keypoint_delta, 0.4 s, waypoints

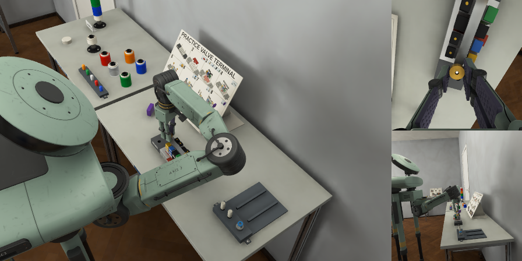R -91 1013 982, 0 100 0, -60 0 -80, 23. Base. Camera 1115, 1 71 70, 100 -1 0

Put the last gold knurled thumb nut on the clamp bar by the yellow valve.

R501501500493500519507500479 B500500500
